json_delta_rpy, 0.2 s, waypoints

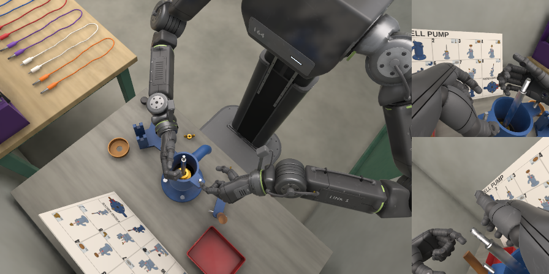R 453 22 263, -13 99 -1, 99 13 0, 0, tips 54 81 67, 19 67 88, 4 70 94, -11 66 89, -27 58 77. L 434 84 266, -1 -75 -66, -100 1 0, 32, tips 12 -9 104, 13 -70 105, 5 -36 62, -8 -33 56, -18 -33 50. Base. Camera 616 144 962, -34 -20 -92, -68 73 9

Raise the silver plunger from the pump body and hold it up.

{"right": {"position": {"x": -20.1, "y": 12.4, "z": -0.6}, "rotation": {"roll": 0.0, "pitch": 0.0, "yaw": 0.1}, "thumb": {"thumb_x": 0.1, "thumb_y": -0.1, "thumb_z": 0.0}, "index": {"index_x": 0.0, "index_y": -0.1, "index_z": 0.0}, "middle": {"middle_x": 0.0, "middle_y": -0.1, "middle_z": 0.0}, "ring": {"ring_x": -0.3, "ring_y": -0.6, "ring_z": 0.5}, "little": {"little_x": -0.1, "little_y": 0.7, "little_z": -0.1}}, "left": {"position": {"x": -0.1, "y": -0.1, "z": 0.1}, "thumb": {"thumb_x": 0.0, "thumb_y": -0.1, "thumb_z": 0.0}, "index": {"index_x": 0.0, "index_y": 0.1, "index_z": 0.0}, "middle": {"middle_x": 0.0, "middle_y": 0.0, "middle_z": 0.1}, "little": {"little_x": -0.2, "little_y": 0.0, "little_z": 0.0}}, "base": {"forward": 0.0, "left": -0.1, "turn_left": 0.0}}
